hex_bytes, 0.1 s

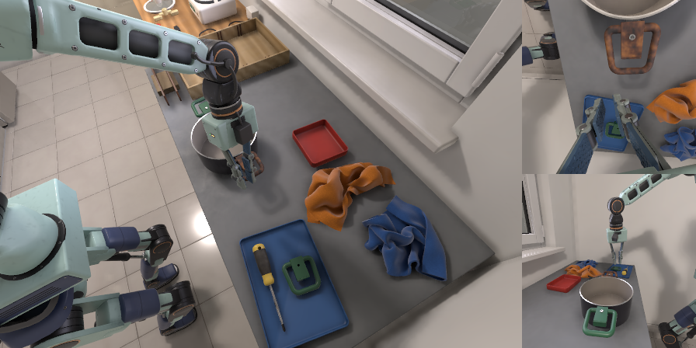R -78 529 315, 9 95 -29, 73 14 67, 17. Base. Camera 680, -6 85 52, 100 7 0

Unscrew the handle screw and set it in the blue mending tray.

87F8327DB7F9874A4CDFB800800800
